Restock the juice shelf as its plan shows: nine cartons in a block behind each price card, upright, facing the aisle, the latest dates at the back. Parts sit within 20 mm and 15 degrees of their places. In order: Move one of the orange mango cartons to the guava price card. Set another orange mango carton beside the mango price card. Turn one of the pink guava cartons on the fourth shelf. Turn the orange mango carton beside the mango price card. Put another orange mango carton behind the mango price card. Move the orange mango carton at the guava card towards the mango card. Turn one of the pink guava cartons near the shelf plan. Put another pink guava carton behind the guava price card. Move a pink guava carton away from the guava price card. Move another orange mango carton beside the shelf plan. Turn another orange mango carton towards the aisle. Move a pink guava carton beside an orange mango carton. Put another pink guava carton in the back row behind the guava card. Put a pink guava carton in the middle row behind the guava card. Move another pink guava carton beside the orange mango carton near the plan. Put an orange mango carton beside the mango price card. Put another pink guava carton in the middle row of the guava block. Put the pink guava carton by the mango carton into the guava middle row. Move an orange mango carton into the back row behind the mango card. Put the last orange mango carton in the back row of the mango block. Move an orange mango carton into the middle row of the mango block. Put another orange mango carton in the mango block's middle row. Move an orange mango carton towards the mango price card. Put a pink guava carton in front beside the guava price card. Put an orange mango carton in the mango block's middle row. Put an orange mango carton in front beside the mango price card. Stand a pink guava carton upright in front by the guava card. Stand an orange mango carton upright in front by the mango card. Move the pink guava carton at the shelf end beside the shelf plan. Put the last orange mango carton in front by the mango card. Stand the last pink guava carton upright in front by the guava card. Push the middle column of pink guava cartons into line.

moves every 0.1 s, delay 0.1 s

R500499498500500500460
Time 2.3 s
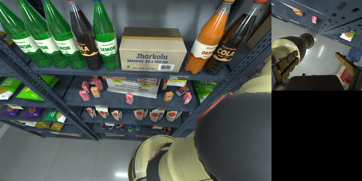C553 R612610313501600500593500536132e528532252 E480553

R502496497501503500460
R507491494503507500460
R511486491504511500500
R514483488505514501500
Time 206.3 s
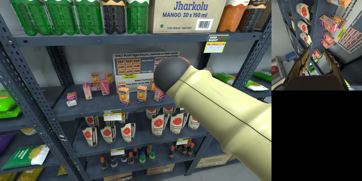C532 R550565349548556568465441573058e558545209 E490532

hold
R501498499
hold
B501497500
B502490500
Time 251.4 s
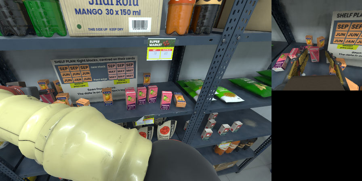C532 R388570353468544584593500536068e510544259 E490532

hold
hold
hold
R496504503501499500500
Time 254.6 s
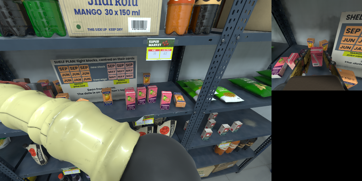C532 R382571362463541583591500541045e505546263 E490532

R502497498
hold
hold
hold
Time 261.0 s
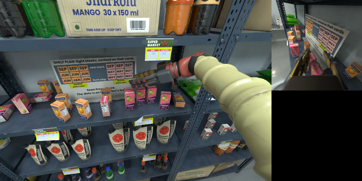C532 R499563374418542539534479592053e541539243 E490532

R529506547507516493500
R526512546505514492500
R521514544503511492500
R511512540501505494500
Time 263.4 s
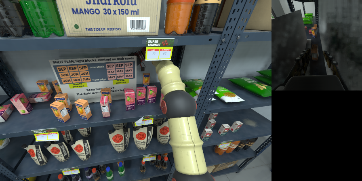C532 R463570411414549487485499599053e534562318 E490532

hold
hold
R492502495499499500500
R483506491498498501500
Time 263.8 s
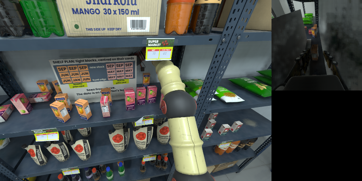C532 R462570411414549487485500599053e534563318 E490532

R481511490499498502500
R486513491499499503500
R491510493500500503500
R494507496500501502500
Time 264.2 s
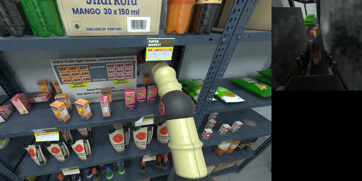C532 R454576407412545484482501598053e531561316 E490532

R495505497501501501500
R495506498
R494504497501501500500
R494503497501502500500
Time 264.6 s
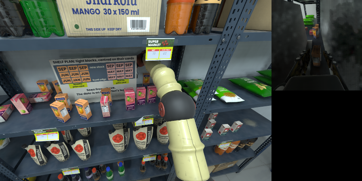C532 R451579406412544485484500599053e530560313 E490532

R497500497501501500500
hold
hold
R502499499500500500460
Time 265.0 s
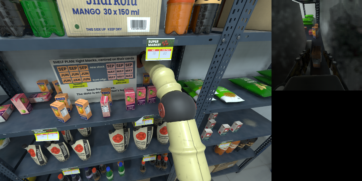C532 R450580406411544487485499599053e530559312 E490532

R502498498500500500460
R501498498500500500460
R501498499
hold
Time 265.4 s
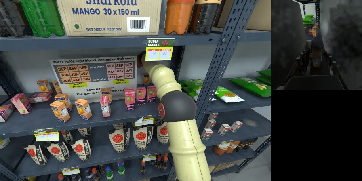C532 R450580406411545487485499599051e530559312 E490532

R502498499500500500460
R502498499500500500460
hold
hold
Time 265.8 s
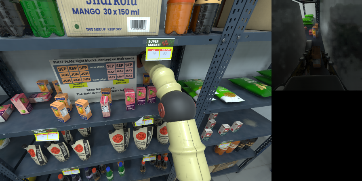C532 R450580406412545487485499599036e530559312 E490532

hold
R502497499
R502490499
R504482501500500501500
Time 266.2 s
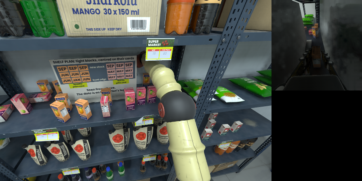C532 R450580406412545487485499599035e530559312 E490532

R508479504
R511482506500501501500
R508489504
R504495500
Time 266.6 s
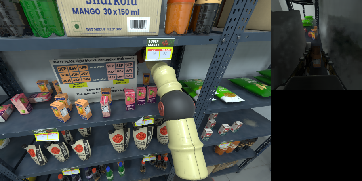C532 R453573408411544487486499599035e531561314 E490532

R502497498500500501500
hold
R502498499
hold
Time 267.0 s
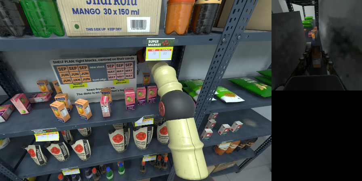C532 R453572408411544487486499599035e531561315 E490532

R503497500
R512491505501501501500
R523486512501503502500
R536483517501505503500
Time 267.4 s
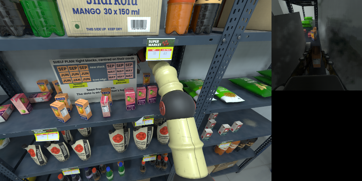C532 R456570411411543489487499599035e532561315 E490532

R544482518502506504500
R547483514503509505500
R547485510504512505500
R542487504504514504500
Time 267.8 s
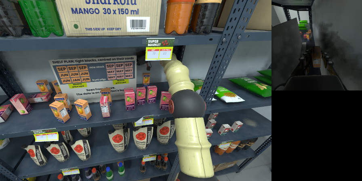C533 R474564418407538500499495600035e539561315 E490532

R537489500505516503500
R531490496506517503500
R527489493506518502500
R524489492505518501500e500478454
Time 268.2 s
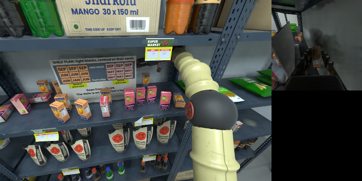C532 R490560418408531526523488597035e545551299 E490532

R522489490505518500500e498481454
R522489488506518500500e497484453
R523489485506518500500e496488452
R523489480505517500500e495490451
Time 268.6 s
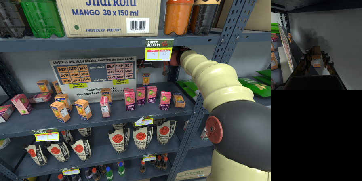C532 R500556415419526552548480585035e545542277 E490532

R523490475504515500500e495492451
R522492466504511500500
R521494457504508500500
R517497452503503501500
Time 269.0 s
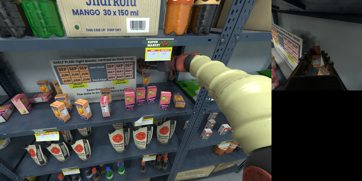C532 R510552403431521569565475572035e542538254 E490532

R511498451502498502500
R502500458502495503500
R492500464502493504500
R480499468502491504500
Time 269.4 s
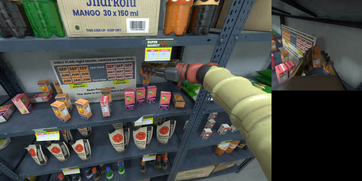C532 R513553384429515569564474572035e538540236 E490532

R470497469502489504500
R460497472502488504500
R453497475502488504500
R449497479501488504500
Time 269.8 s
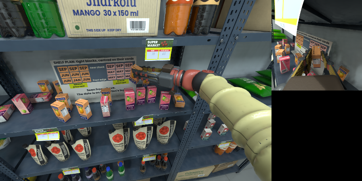C532 R498552371419509558555476580035e538541229 E490532

R448497481500488503500
R448498483500488502500
R448499484500488501500
R448500485499489501500
